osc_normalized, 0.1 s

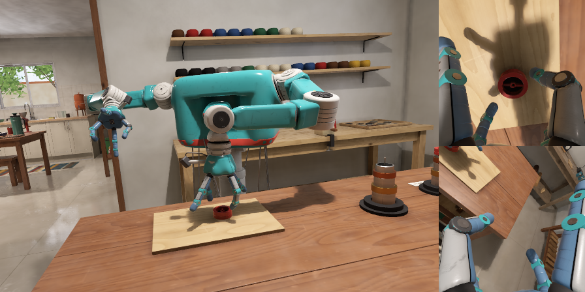R 460 -245 216, 70 41 -58, 51 -86 1, 69, tips 0 -42 123, 96 0 109, 0 41 123, -94 0 111. L 512 129 50, 4 -3 -100, -44 -90 1, 68, tips 0 41 123, 92 0 112, 0 -40 123, -92 0 112. Base. Camera 1135 363 319, -92 -34 -18, -33 94 -7

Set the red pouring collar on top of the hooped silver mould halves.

[0.000, 0.000, 0.000, 0.000, 0.000, 0.000, -0.10, 0.000, 0.000, 0.000, 0.000, 0.000, 0.000, 0.000, 0.000, 0.000, 0.000, 0.000, 0.000, -0.004, -0.002, -0.042, 0.017, -0.006, 0.000, -0.07, 0.000, 0.000, 0.000, 0.000, 0.000, 0.000, 0.000, 0.000, 0.000, 0.000, 0.000, 0.000, 0.000, 0.000, 0.000]
